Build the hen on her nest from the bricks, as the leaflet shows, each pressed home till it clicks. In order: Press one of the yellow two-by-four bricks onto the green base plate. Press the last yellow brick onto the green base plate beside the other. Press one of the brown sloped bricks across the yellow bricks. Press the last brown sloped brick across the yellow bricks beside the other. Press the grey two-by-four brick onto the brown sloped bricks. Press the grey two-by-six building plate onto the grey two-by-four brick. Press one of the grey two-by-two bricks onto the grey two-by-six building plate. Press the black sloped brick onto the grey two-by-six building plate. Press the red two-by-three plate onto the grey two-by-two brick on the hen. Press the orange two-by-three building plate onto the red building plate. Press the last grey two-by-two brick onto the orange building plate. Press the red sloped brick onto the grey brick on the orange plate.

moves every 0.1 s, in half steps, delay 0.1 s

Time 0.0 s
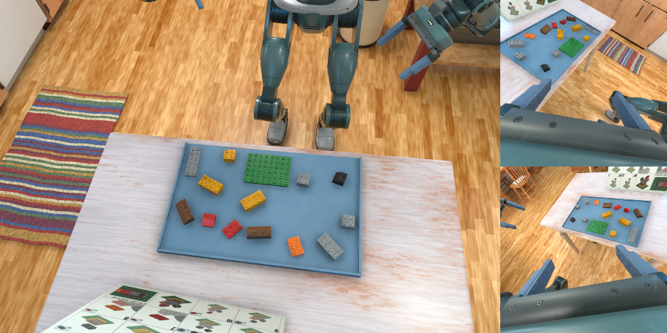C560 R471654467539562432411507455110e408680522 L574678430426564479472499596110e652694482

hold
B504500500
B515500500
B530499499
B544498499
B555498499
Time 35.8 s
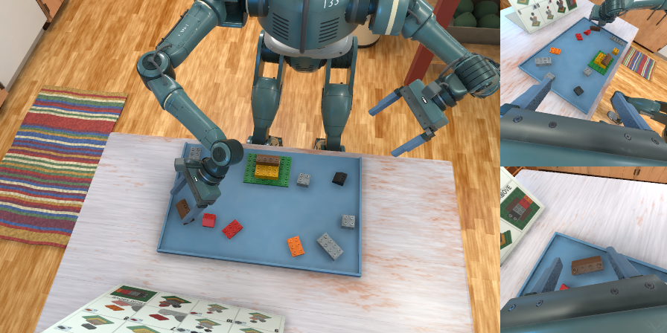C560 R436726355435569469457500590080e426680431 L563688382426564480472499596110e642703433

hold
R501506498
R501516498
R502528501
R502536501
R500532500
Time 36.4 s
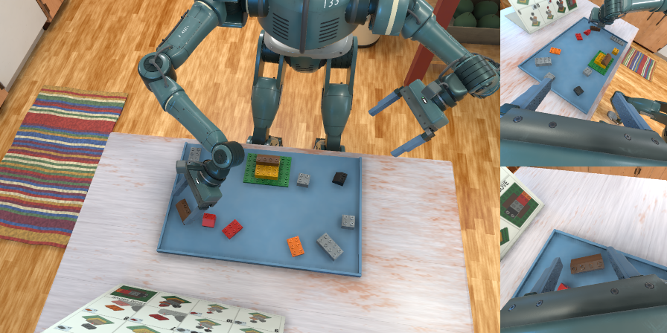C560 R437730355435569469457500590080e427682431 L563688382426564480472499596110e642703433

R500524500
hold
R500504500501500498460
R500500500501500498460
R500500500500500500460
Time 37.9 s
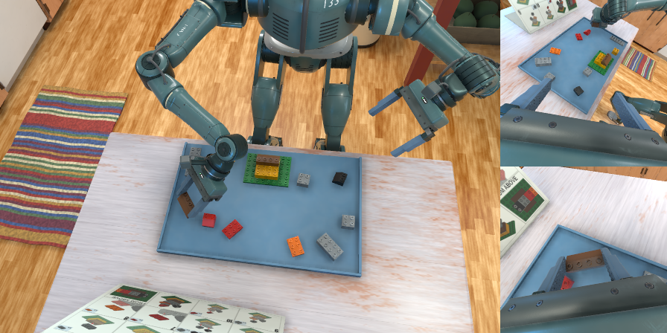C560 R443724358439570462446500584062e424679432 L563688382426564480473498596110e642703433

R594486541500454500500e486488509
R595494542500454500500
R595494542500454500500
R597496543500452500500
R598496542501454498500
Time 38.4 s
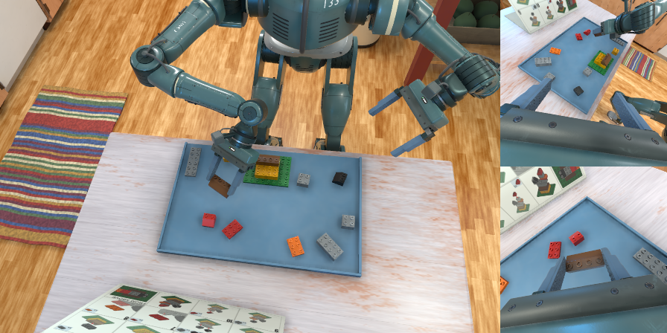C560 R468721369460569440417500555062e422677433 L563688382426564480473499596110e642703433

R598496542501454498500
R592496540500456500500
R583498538500458500500e511496491
R569506531500466500500e513494489
R551514522500476500500e511502491
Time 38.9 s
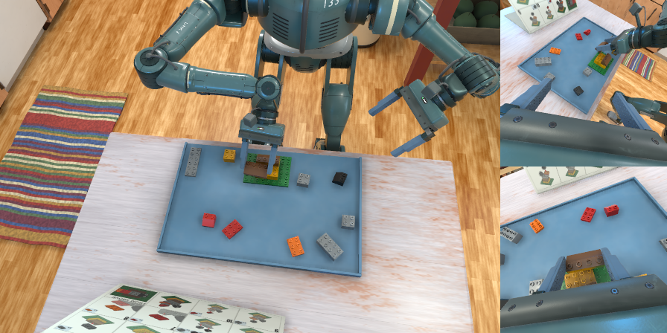C560 R491721379485569429402500521062e426677431 L563687382426564480472499596110e642703433

R526522512501486498500
R509522504
R500516500
hold
hold
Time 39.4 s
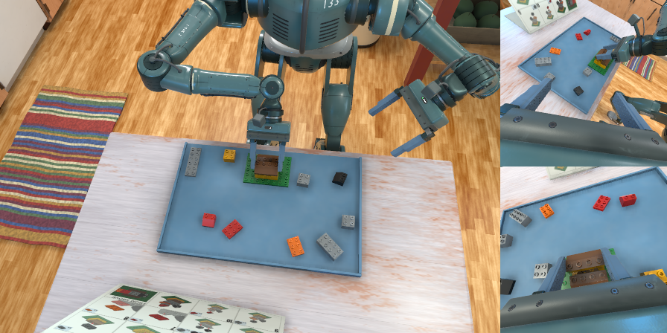C560 R494725380490569429401500515062e426679431 L563688382426564480472499596110e642703433

hold
R498502503499502502500
R498504506
R500508507
R501508506
R501508506
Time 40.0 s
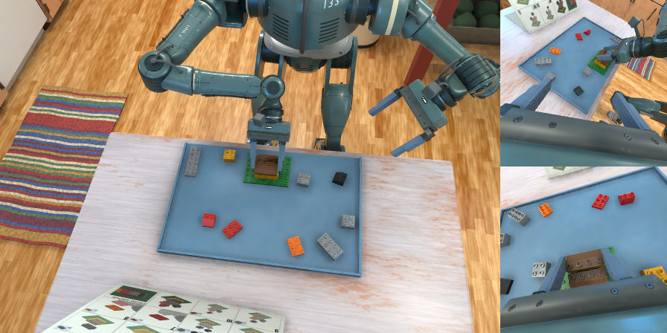C560 R494726382488569429401500516062e427680430 L563688382426564480472499596110e642703433

R500506503
hold
R500504500
hold
hold
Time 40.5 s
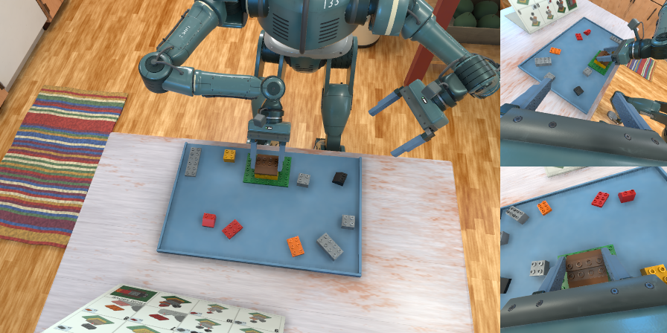C560 R494727382488569428401500516062e427681430 L563688382426564480472499596110e642703433

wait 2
R500506500502500501500
R500510500502502501500
R500520500504502501500
R498528499507500498500
R498530499508500499500
R500528500506500502500
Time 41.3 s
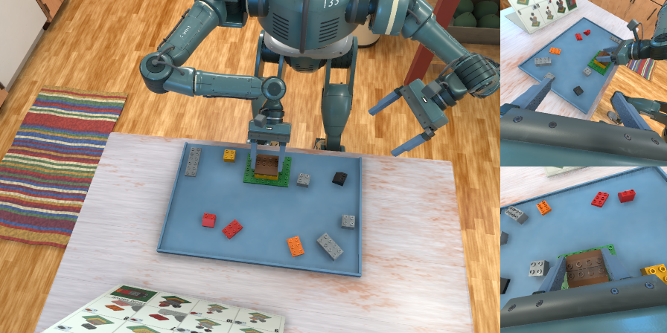C560 R494728382488569429401500516063e427681430 L563687382426564480473499596110e642703433

R500528500505502504500
R500528500503500502500
hold
R499524502504500498500
R499514502
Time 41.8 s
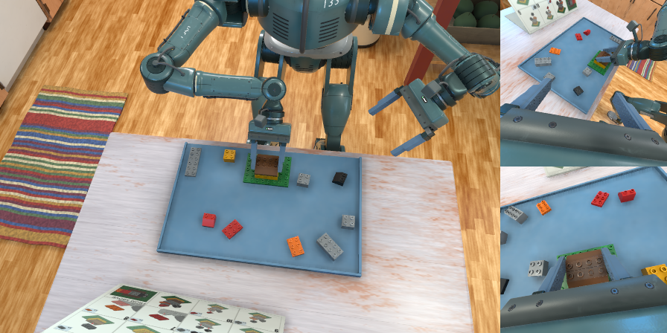C560 R494728382488568428401499516062e427682430 L563687382426564480472499596110e642703433

R500504500503500500500
R500502500
hold
hold
R500500500503500500513
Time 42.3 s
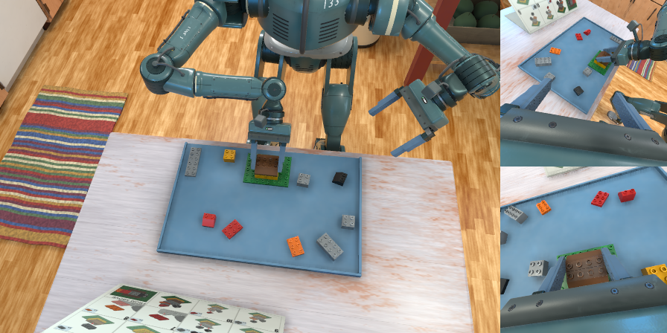C560 R494728382488568428401499516062e427682430 L563687382426564480472499596110e642703433

R500500500503500500517
hold
R500498500
hold
R500496500 L502500501
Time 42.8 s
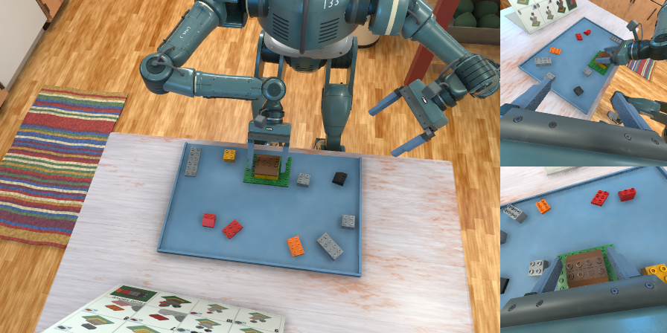C560 R494728382488569429401499516079e427681430 L563687382426564480472499596110e642703433

R500486497 L510500503
R502472494500498500500 L525500503
R516456477500490500500e508468493 L548502505
R535450456500480500468 L569502508
R551466431497470500500 L589502510
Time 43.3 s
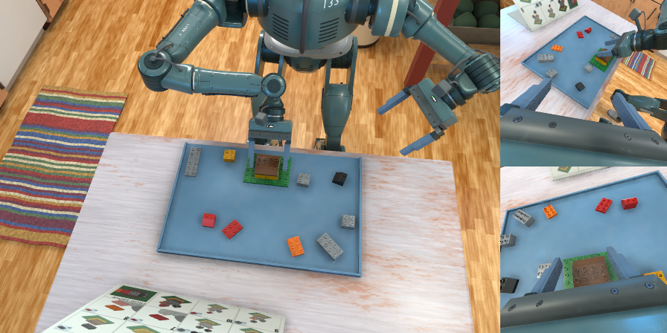C560 R498719377493569428400499509078e428676429 L572687383426564480472499596110e646703439

R561494416498464499500 L595502512e517510547
R568508406498460499500 L593500511
R571512406498458499500 L582500510
R571514406497458498500 L559502508
R570514405497458498500e553500474 L535502506
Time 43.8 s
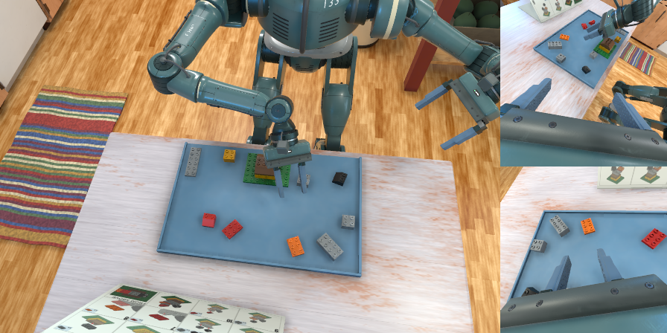C560 R514720354518568429403499475047e437676424 L594687386426564480473499596110e649705449

R571514403498456499500e564500473 L516500502
R568512406498458499500e573508474
R565512414498462496500e582516476
R557514422497466498500 L500502500
R538518448497476498500
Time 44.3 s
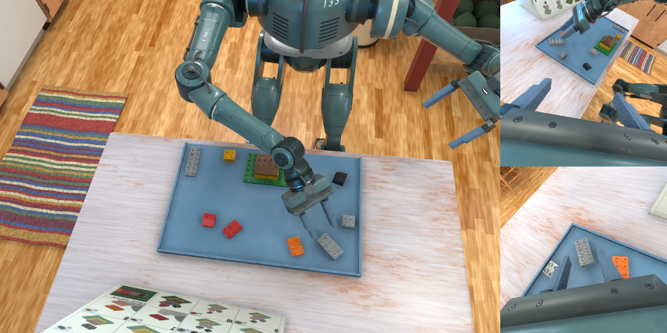C560 R531723331542567439418500443047e456678418 L596688386426564480473499596110e649705449

R519524474498488499500
R506520492
hold
hold
hold
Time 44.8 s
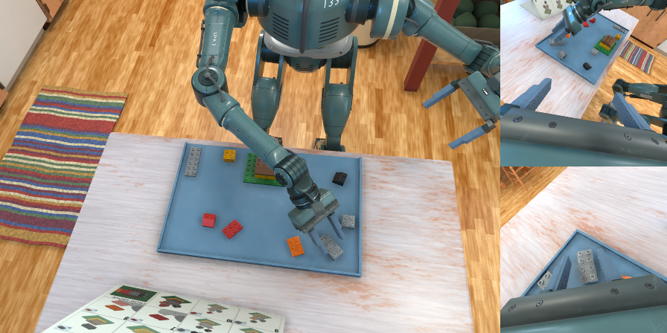C560 R534726327545567441421500439047e461681417 L596687386426564480473499596110e649705449

R499508502
R499516502
R499528502
R500534500
R502532501
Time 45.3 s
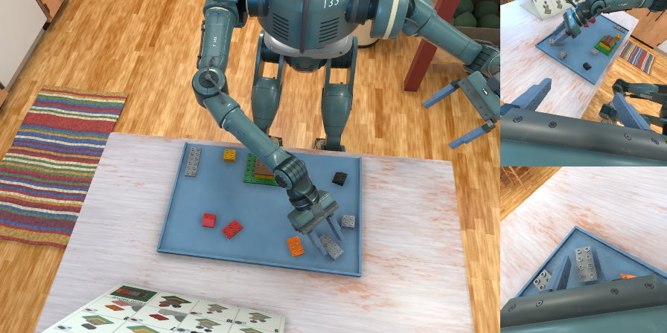C560 R533731327545567441421500439047e462684418 L596687386426564480473499596110e649705449

R500522500
R500510500
hold
hold
R500500500499500502460
R500500500499500502460
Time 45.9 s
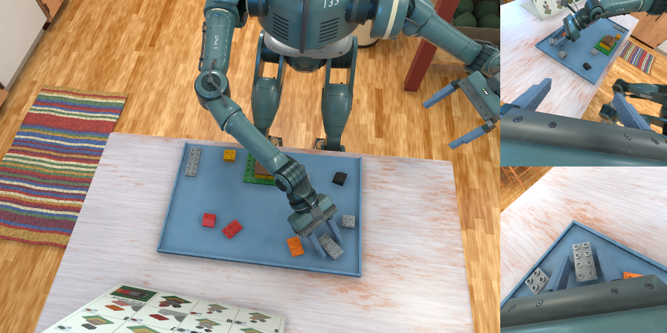C560 R533734327545567441421500439047e462686418 L596687386426564480473499596110e649705449

R500500500500500500460
R500500500500500500463
hold
hold
R500494500
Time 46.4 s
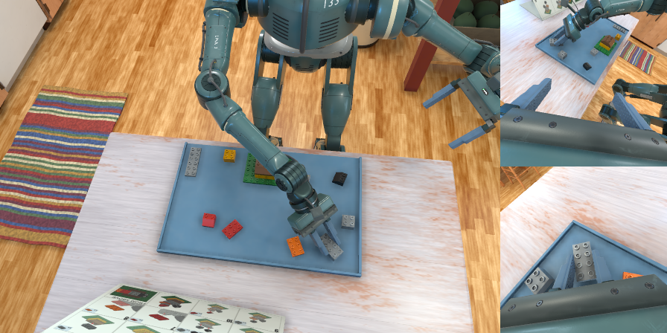C560 R533734327545567441421499439030e463685418 L596687386426564480473499596110e649705449

R499482502500498500500
R491466516500494500500
R478456536500486500500
R459456559501478498500
R448468581501470498500
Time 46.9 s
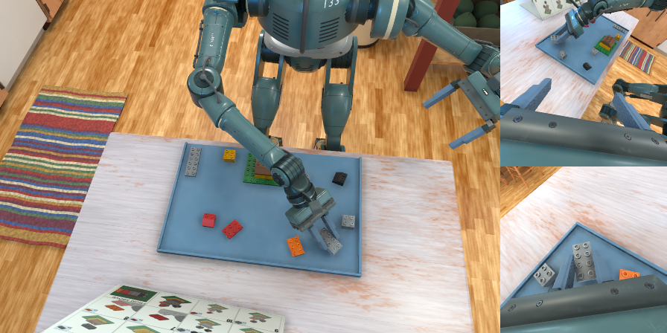C560 R531727332548567443425499434030e451681419 L596687386426564480473499596110e649705449

R443478592501466498500
R443482595500464500500
R440482595502464501500
R439482597503464500500
R439482597501464498500
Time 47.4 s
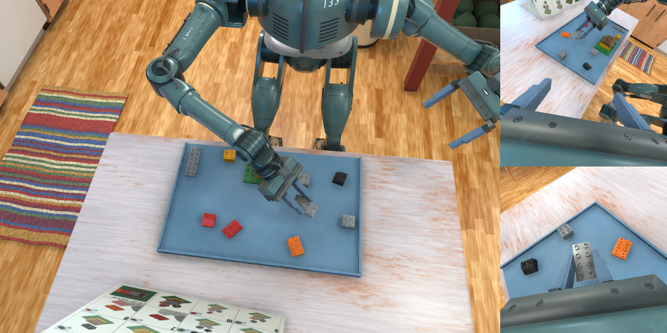C560 R516721356563567460447499415030e426682432 L596687386426564480473499596110e649705449

R441482598501464498500
R444482593500464500500
R446484587502466501500
R452490576503470500500
R461502563501476498500e467500542
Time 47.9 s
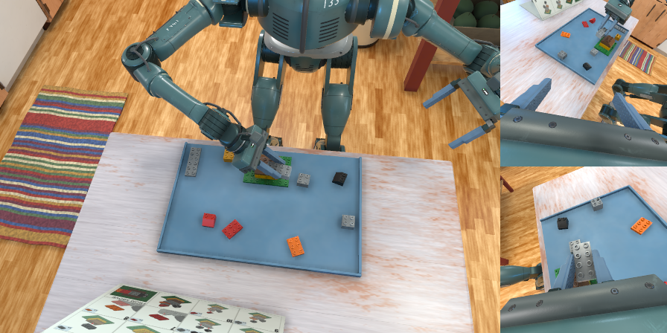C560 R501717379571567480474499403030e410683447 L596687386426564480473499596110e649705449

R475514541500484500500
R489520519500492500500
R498520506
hold
hold
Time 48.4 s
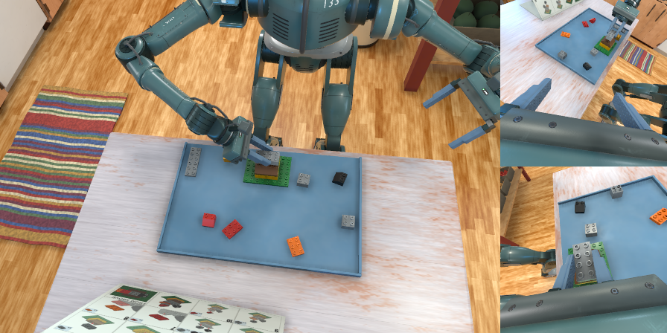C560 R497720387573567488484499401030e408684451 L596687386426564480473499596110e649705449

hold
R498506499
R498510499499500502500
R498510499
R500506500
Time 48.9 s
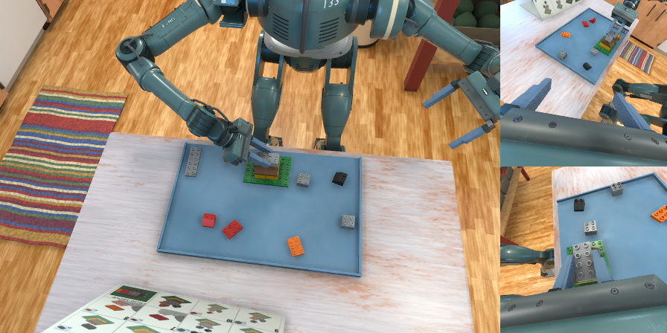C560 R497722387573567487484499401030e408685451 L596687386426564480473499596110e649705449

R500506500
hold
R500502500
R500502500
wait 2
R500506500
R500512500502500501500
R500520500502500504500
R500528500502500507500
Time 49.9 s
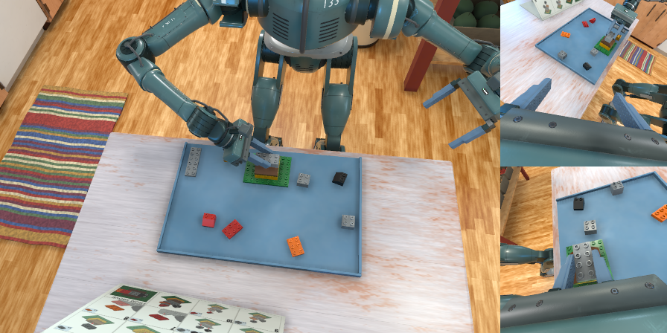C560 R497723387573567487484499401030e408685451 L596687386426564480473499596110e649705449

R500532500
R500532500501500506500
R500528500500500503500
R500528500500500503500
R500528500503500502500
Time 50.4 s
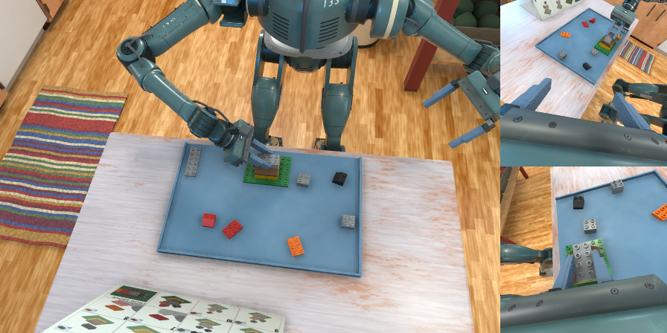C560 R497723387573567487484498401030e408686451 L596687386426564480473499596110e649705449

R500524500
R500516500
R500506500502500501500
R500504500
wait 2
R500500500502500501514
